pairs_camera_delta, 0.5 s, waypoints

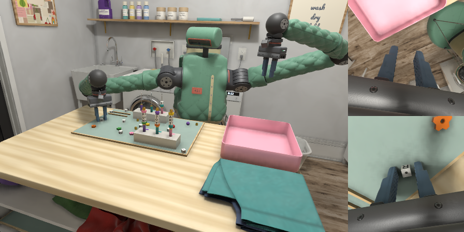R -376 12 1150, -3 93 36, -82 18 -55, 28. L 423 -190 1003, -3 93 36, -52 -32 79, 27. Camera 1322, 3 -93 -36

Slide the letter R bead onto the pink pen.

R: position x=+1 y=-11 z=-4 rotation rx=+0.1 ry=-0.4 rz=-0.3 grip=-19 | L: position x=+0 y=+0 z=+0 rotation rx=+0.0 ry=+0.0 rz=+0.1
